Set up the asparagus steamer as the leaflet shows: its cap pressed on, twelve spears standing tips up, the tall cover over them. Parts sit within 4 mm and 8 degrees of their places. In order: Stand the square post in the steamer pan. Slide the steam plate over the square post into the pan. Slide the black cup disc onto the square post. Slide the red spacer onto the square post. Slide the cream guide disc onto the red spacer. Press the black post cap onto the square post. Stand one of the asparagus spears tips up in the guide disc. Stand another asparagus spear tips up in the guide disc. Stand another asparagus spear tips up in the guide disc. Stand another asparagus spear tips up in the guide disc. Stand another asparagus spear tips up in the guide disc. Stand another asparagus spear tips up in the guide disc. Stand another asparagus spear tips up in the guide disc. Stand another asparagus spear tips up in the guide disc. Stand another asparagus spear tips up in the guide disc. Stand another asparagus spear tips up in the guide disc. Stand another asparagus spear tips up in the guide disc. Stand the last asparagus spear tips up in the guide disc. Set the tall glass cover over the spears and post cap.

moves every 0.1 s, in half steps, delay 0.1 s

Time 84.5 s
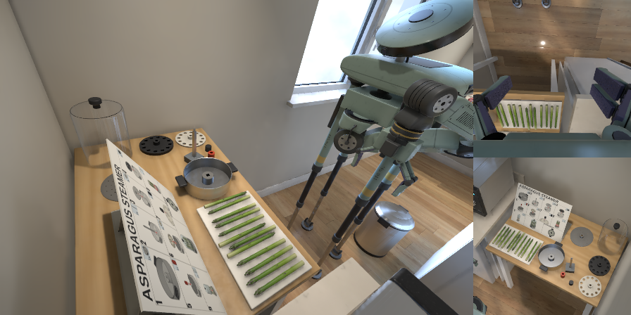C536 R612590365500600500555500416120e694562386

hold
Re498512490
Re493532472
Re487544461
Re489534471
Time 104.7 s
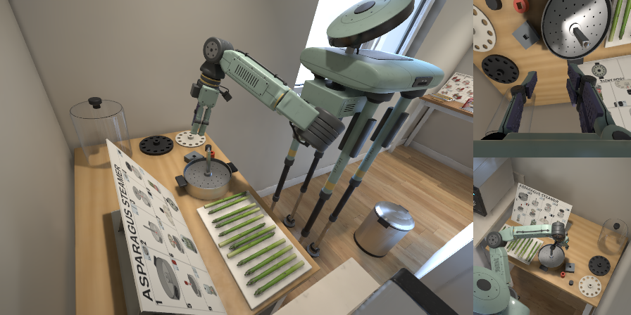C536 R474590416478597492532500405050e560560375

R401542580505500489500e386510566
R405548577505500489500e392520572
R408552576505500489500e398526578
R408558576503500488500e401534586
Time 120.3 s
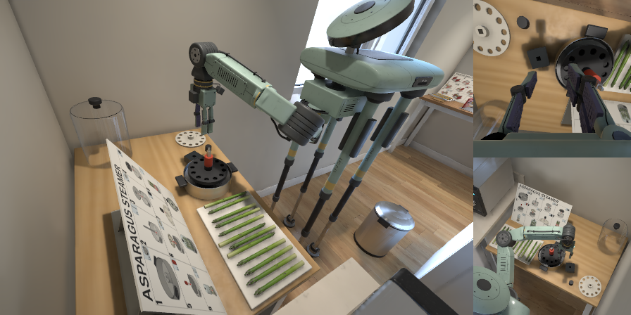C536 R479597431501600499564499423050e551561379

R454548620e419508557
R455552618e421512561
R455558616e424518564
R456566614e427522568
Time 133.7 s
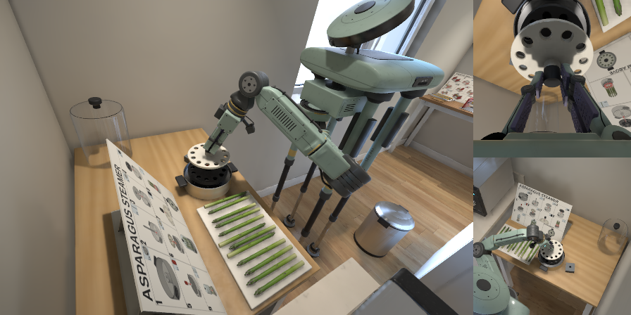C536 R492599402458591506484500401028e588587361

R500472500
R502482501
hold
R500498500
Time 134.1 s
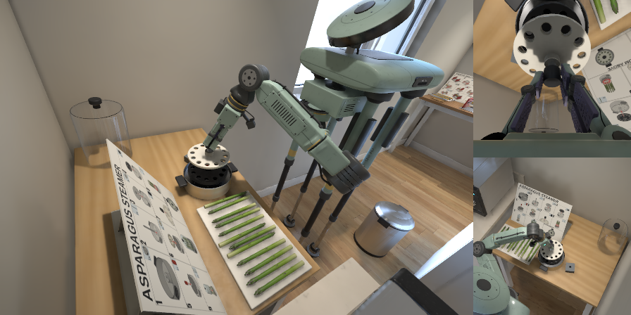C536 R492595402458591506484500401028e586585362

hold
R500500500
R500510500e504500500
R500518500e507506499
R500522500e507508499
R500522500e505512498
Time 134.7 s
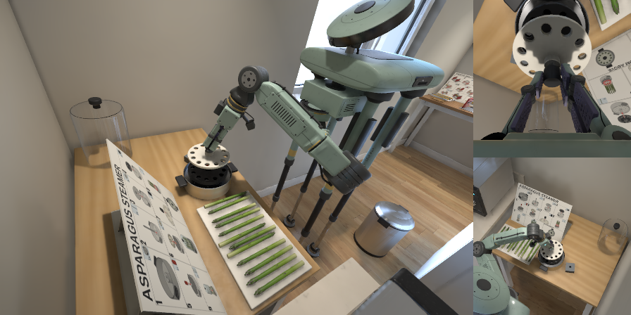C536 R492596402458591506484500401028e587585362

R500512500
hold
R500504500
hold
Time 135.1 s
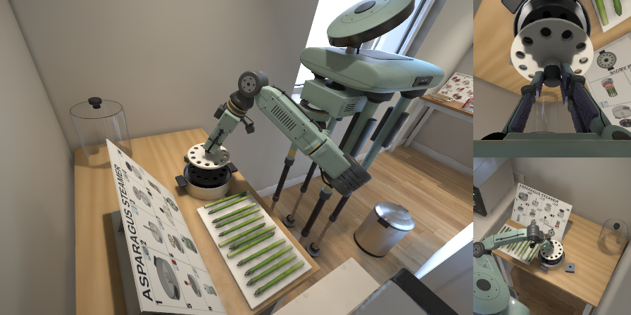C536 R492599402458591506484500401028e588587361

R500504500499500497510
R500504500499500497508
hold
hold
R500496500500500500510
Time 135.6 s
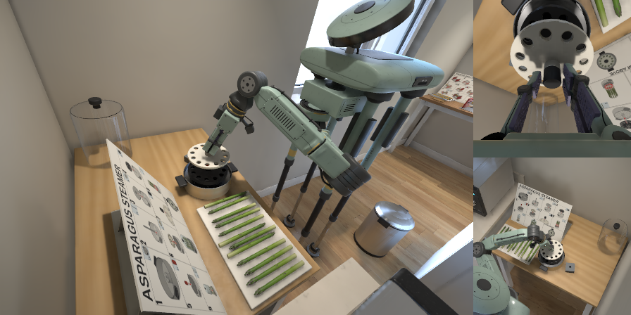C536 R492599402459591506484499401036e588586361

R500478500
R500458500500500500490
R507448499
R518454495
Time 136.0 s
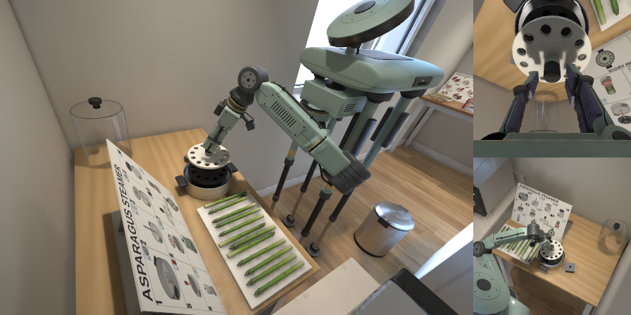C536 R492595402459591506484499401046e587584362

R543478487500498496500
R567506478500492487500e565482503
R579536472503478479500e585468511
R580556471507462475500e580476513
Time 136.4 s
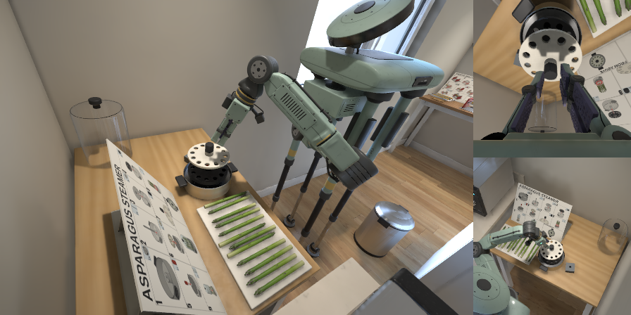C536 R500590400462592505487500401026e593580363

R571570469508452473500e562496509
R560580470508450473500e545502507
R546588473505448474500e532500506
R536592475502448477500e520498505
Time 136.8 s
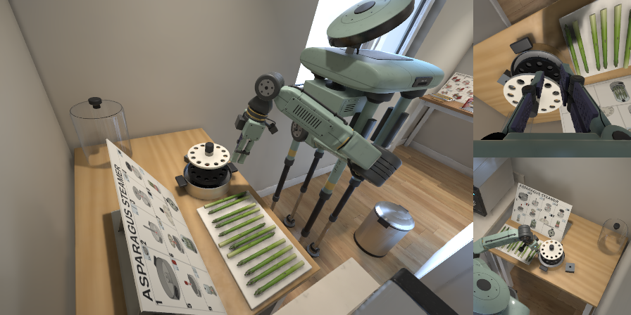C536 R515604394479598501518505402026e607578365

R523592480500458480500e509506500
R515594483498468486500e503514497
R507576490499484493500
R503552497
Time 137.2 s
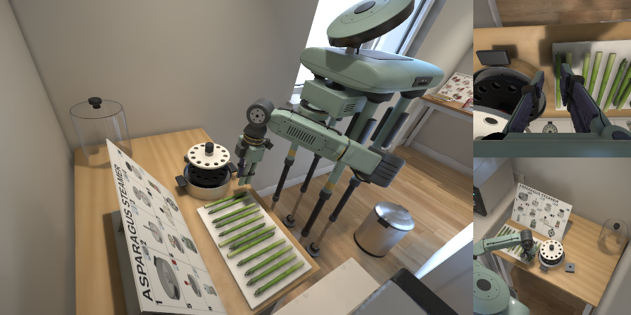C536 R521624389494600497548501413026e610580365

R500526500
hold
R500500500
hold
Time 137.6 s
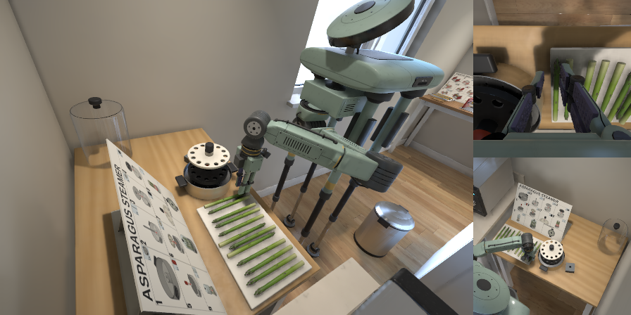C536 R521631389494600497550500414026e610583364

hold
hold
R500514500
R501526498498500499500
R501524498
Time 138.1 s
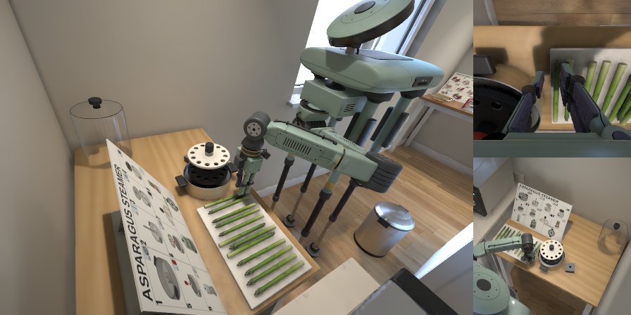C536 R521633389494600497550500414026e610584364

R499514502
R496506509
R493504515
R494500513
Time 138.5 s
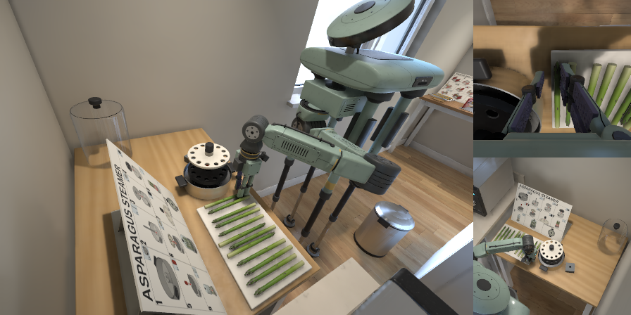C536 R521635389495600496550499414026e610585364

R497500507
R500498500
R503500495
R503504495
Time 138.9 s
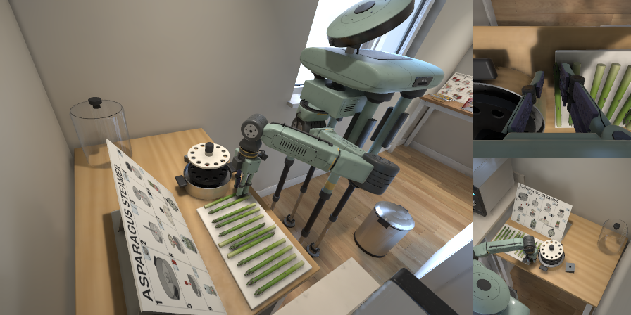C536 R520635390495600496550499414026e608585364

R502510496
R500508500
R500504500500500500482
hold
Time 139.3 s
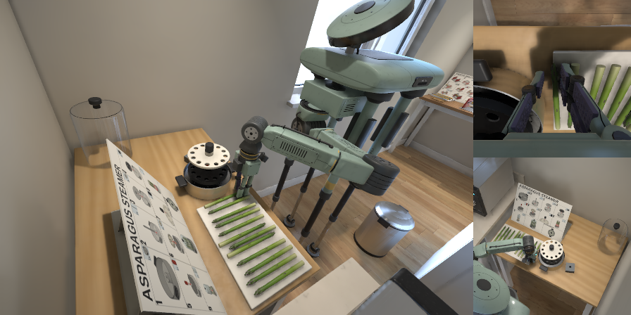C536 R521636390495600496550499414026e609586364

R500502500
hold
hold
hold
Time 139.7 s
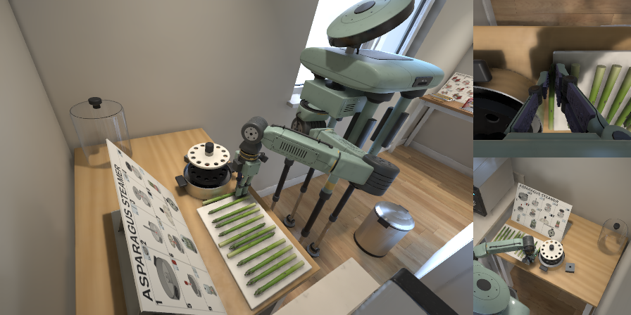C536 R521637390495600496550499414011e609586364

hold
R500500500500500500497
hold
hold
R500476500e501482503
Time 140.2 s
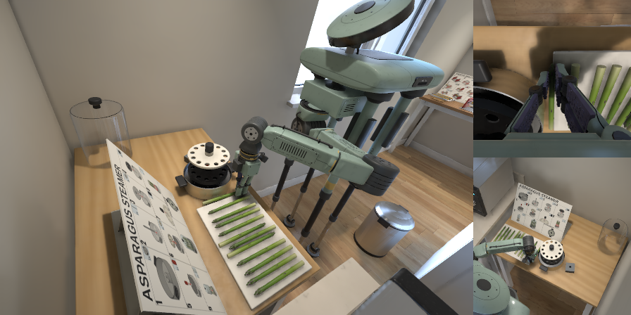C536 R521637390495600496550499414010e609586364

R499450502502498501500e502470505
R497422507508490506500e506472507
R494406513516480512500e512480508
R492402516527468517500e523488508
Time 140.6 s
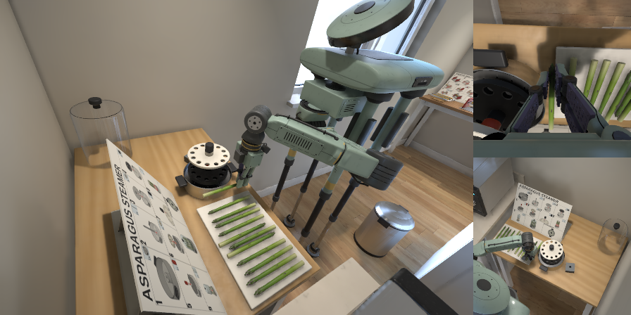C536 R520625391492600500554505416010e610581364

R490404517535460520500e532498508
R487408518541456521500e530506507
R484410521548452520500e528510506
R481414522550454516500e522510504
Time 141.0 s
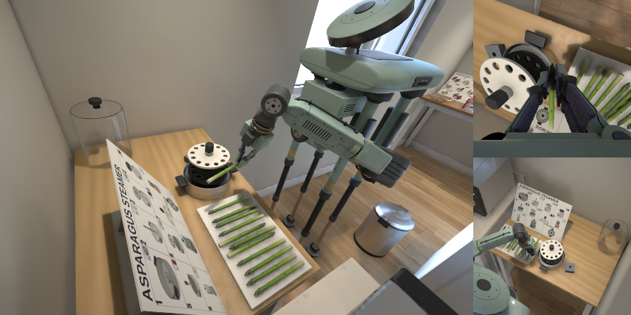C536 R518604395475595520573532440010e615580366

R479414521552454515500e520510505
R477414522556458513500e514512502
R473414521558460509500e511512501
R469414523561462506500e504508500
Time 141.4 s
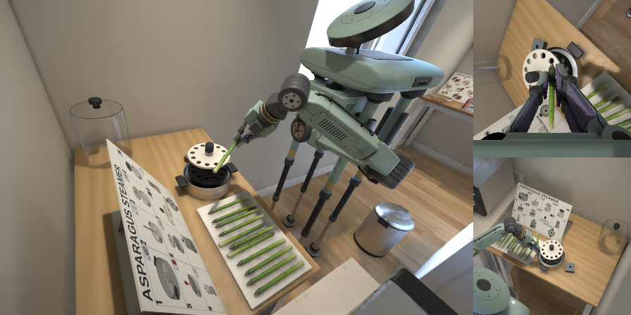C536 R513586400456579543582555482010e619581367

R469418523562464504500e503510499
R465420524563468502500e494516495
R460422524565472501500e476544485
R456426524569474499500e455566477
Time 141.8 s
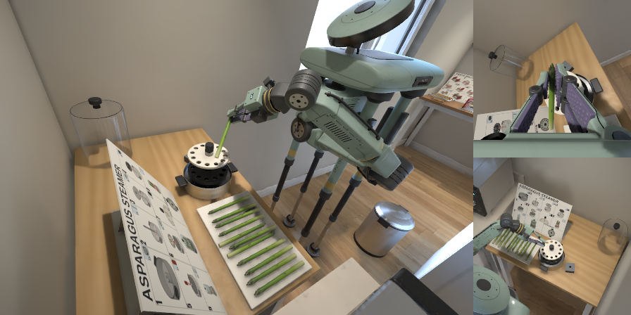C536 R507569404442555559579554527010e619583367

R452430524570478497500e445574477
R444440525571482493500e440568481
R440458525570486492500
R439490523562490489500e449570492
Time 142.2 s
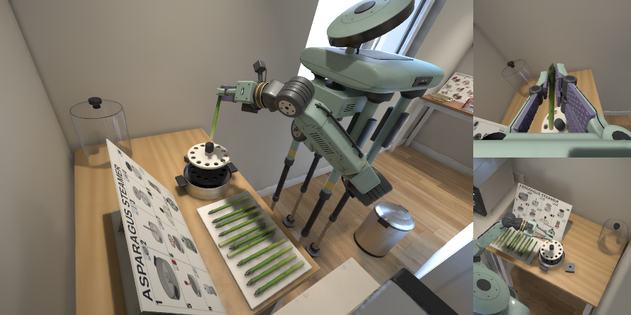C536 R496555410433525570574529560010e608595362

R445522519552494488500
R457558513536496488500
R472578507522496490500
R489572504510498493500
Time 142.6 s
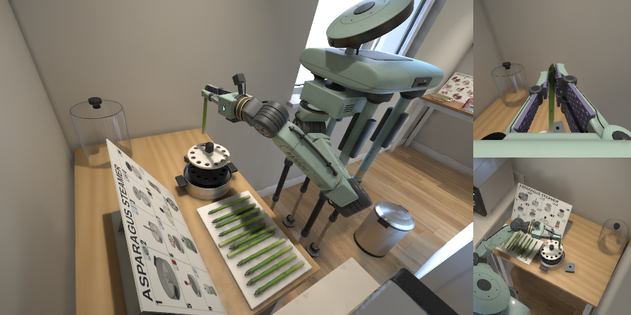C536 R486562413432507573573501569010e601609362

R496556500
R499532502
R499512502
hold
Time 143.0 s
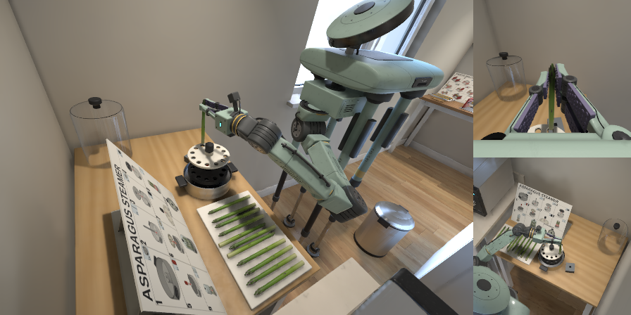C536 R485572413431506572572498569010e602617363

hold
R502512496
R501526494498500499500
R501544494e512524508
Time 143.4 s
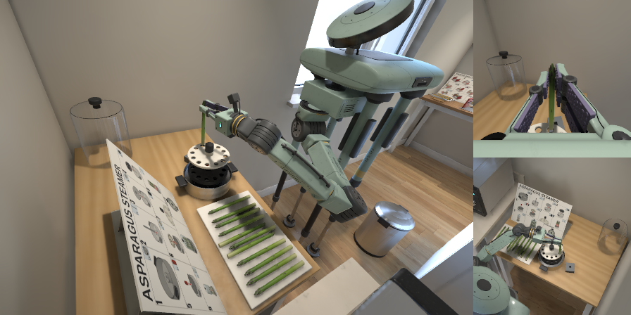C536 R485573413431507572572498569010e602618363

R499556497e515534511
R501562498e513542515
R500562500e513542515
R500554500e509534513
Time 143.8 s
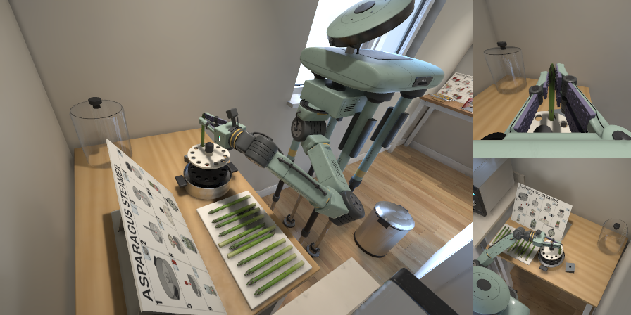C536 R485585412431507572572498569010e605625366

R500540500e507526510
R500522500e502512505
Re502502501
hold
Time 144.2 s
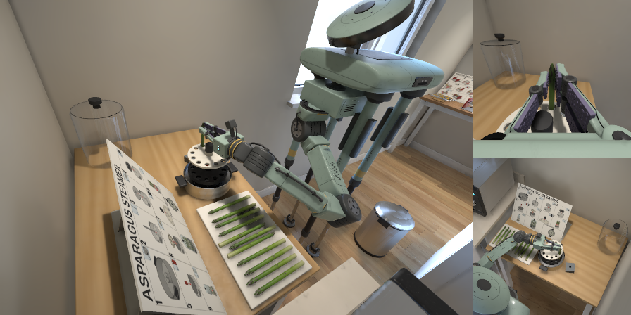C536 R485592412431507572572498569010e606631368

hold
hold
R500500500500500500508
hold
hold
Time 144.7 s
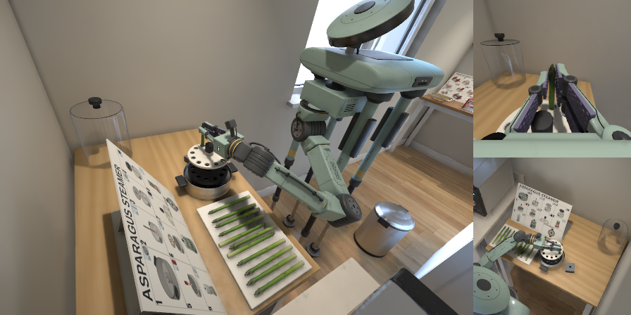C536 R485592412431507572572498569014e606631368

hold
R502498496
R517498482
R532496464496500498508
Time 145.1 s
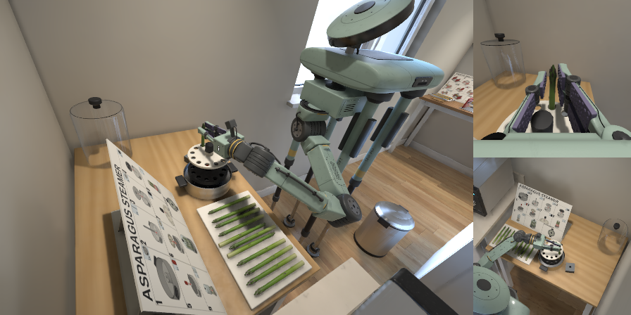C536 R485592412431507572572498569018e606631368

R536492451486500487500
R536488442473502472500e527396475
R529492441459502459500
R523496440451502453500
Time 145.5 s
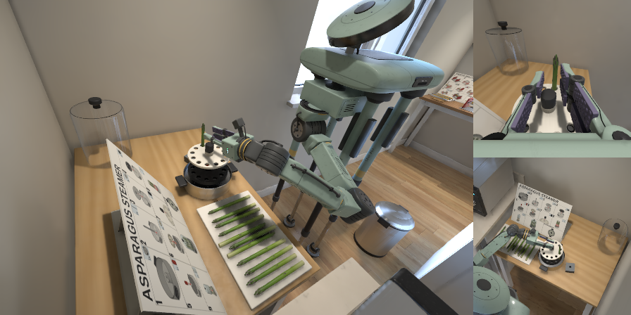C536 R493590401434526570572498569026e612622366

R514506445449506457500
R510512450448512465500
R505520456440528486500e455416497
R504522462435548503500e457450498
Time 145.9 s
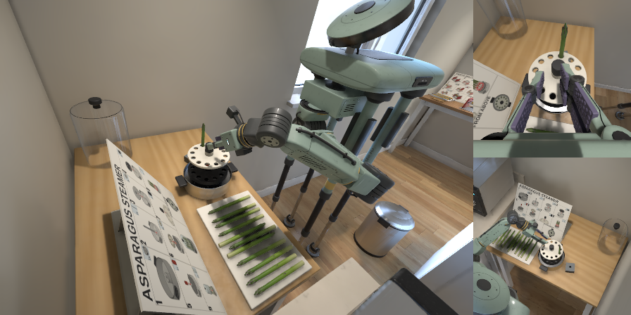C536 R496592389450566556577503564026e609593363

R503524469435566516500e453476496
R502522472437580522500e452492495
R502520477442586522500e452502495
R501522478446590521500e453506496
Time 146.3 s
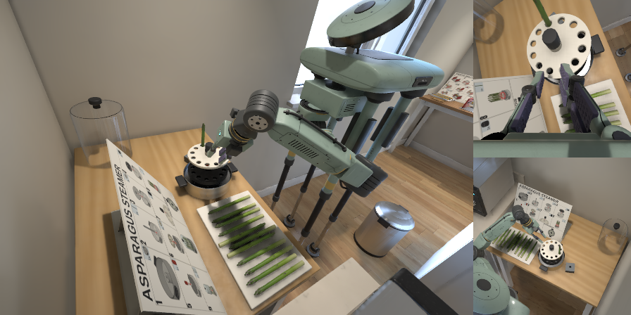C536 R497596383466584542594532513026e599586362

R500522480449594520500e457502498
R499522482453596516500e472478503
R501522483457598513500e485448509
R502522481461598508500e491442511
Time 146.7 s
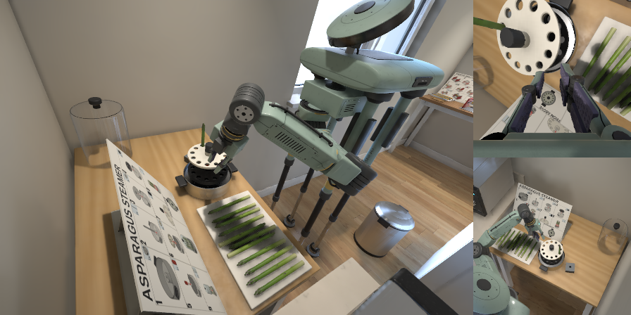C536 R497600379479593530572535440026e591585362

R502522481464598506500e482458510
R501524483468602503500e482462510
R501524483473602501500e477476507
R503522484478604499500e485474509
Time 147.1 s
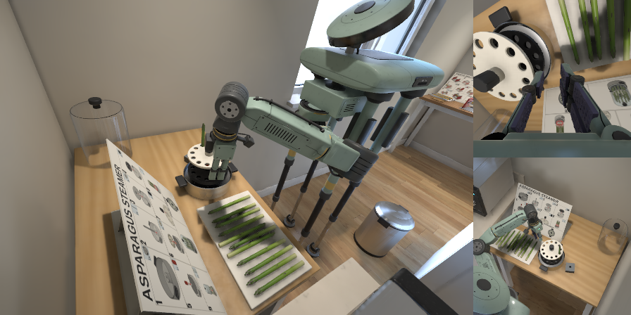C536 R498605375492598516510517402026e588576364

R503524484483608499500e482488505
R500524485487608499500e485488504
R500526485491608500500e488496501
R502524486496608500500e496502500
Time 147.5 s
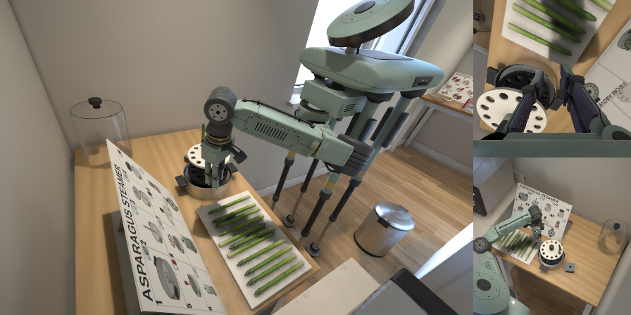C536 R498610371502600507438507422026e584572365

R502526486497610501500e496502500
R500526487501610503500e499510497
R501526489503610503500e503510497
R501528489505610504500e503508497
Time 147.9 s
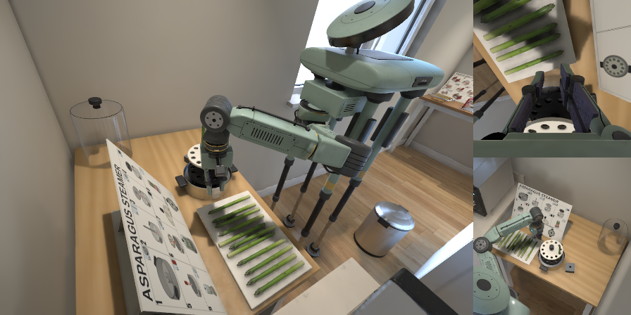C536 R498616368505600503401505490026e584573365

R501528489505608504500e501520494
R501530489505604503500e503518495
R501538489505594503500e503510497
R502542492503580503500e506514496
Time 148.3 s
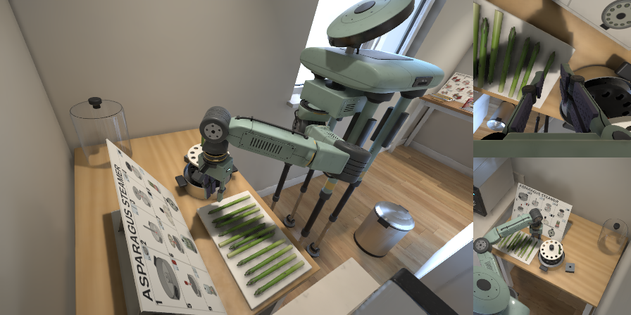C536 R498622366505600503422502562026e584577364

R500542496503550503500e505524494
R501540498502524501500
R501526498500508500500
hold
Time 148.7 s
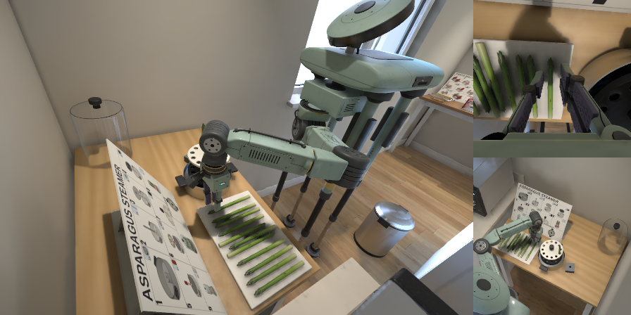C536 R499631365505600504445500584026e585580363

hold
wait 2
R500510500
R501520498
R501526498
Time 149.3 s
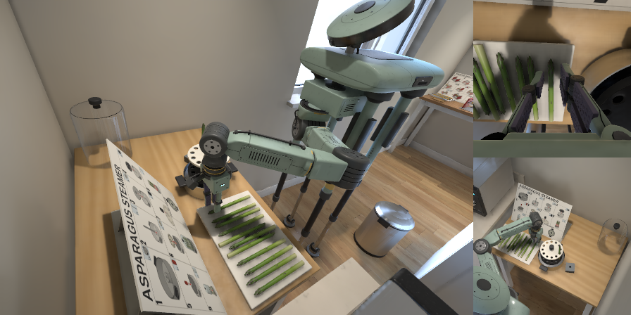C536 R499632365505600503445500584026e585582362

R500522500
R500514500
R500506500502500501482
R500504500
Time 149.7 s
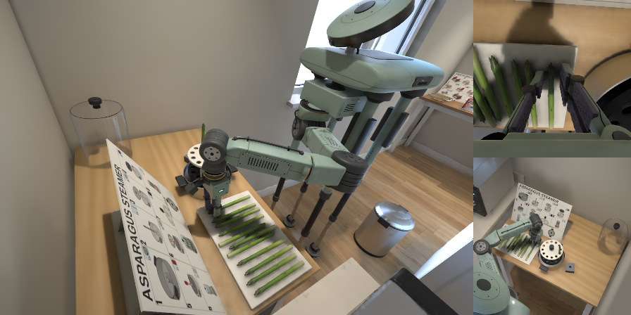C536 R499636365505600503445500584026e585584362

R500502500500500500500
hold
hold
hold
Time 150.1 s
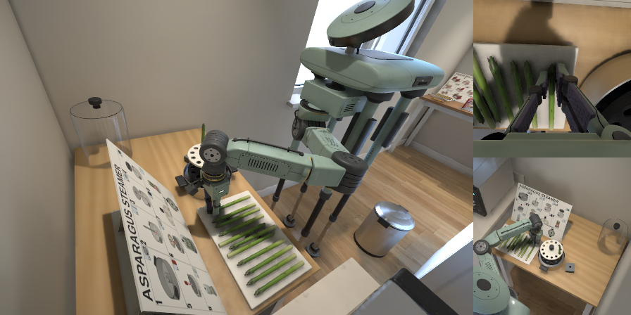C536 R499637365505600504445500584011e586585362

hold
R500500500500500500497
hold
hold
